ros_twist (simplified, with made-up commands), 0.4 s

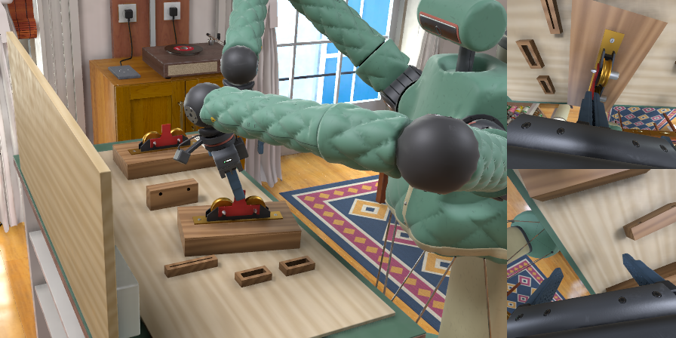R 607 -11 127, 0 -2 -100, 100 4 0, 110. L 636 210 121, -34 -1 -94, 3 -100 0, 1. Camera 857 1442 740, -18 -89 -41, -98 18 5

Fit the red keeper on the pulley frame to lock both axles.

right_twist: {linear: {x: 0.000, y: 0.000, z: 0.000}, angular: {x: 0.00, y: 0.00, z: 0.00}}
right_gripper: {position: 0.110}
left_twist: {linear: {x: -0.001, y: -0.002, z: -0.004}, angular: {x: 0.00, y: 0.00, z: 0.00}}
left_gripper: {position: 0.000}
